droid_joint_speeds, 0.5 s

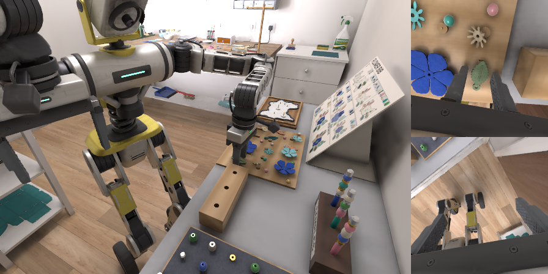R joints -21 131 41 114 -50 86 -135, 352 -247 238, 0 0 -100, 0 -100 0, 110. L joints 80 47 -85 114 -97 91 79, 396 171 27, 0 0 -100, 21 -98 0, 37. Torso joints 373. Base. Camera 705 -268 457, -61 57 -56, 68 73 0

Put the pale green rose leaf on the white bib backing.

[0.00, 0.00, 0.00, 0.00, 0.00, 0.00, 0.00, 0.00, 0.00, 0.00, 0.00, 0.00, 0.00, 0.00, 0.00, 0.82, 0.000, 0.000, 0.000, 0.000]
